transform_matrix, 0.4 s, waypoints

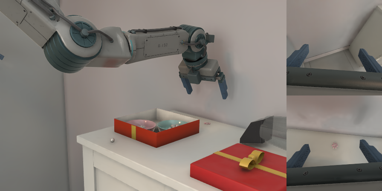R 723 -588 909, 57 -5 -82, -9 -100 0, 110. L 655 314 974, 57 -62 -54, -68 -72 11, 110. Camera -283 -964 1138, 84 50 -22, 52 -86 0
right matrix: 0.816 -0.090 0.571 0.723 -0.074 -0.996 -0.051 -0.588 0.574 0.000 -0.819 0.909; gripper: 0.110
left matrix: 0.461 -0.680 0.570 0.655 -0.303 -0.724 -0.619 0.314 0.834 0.113 -0.540 0.974; gripper: 0.110

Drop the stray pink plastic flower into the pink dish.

right matrix: 0.817 -0.089 0.570 0.735 -0.074 -0.996 -0.049 -0.588 0.572 -0.002 -0.820 0.852; gripper: 0.055
left matrix: 0.460 -0.680 0.571 0.655 -0.303 -0.724 -0.619 0.314 0.835 0.112 -0.539 0.974
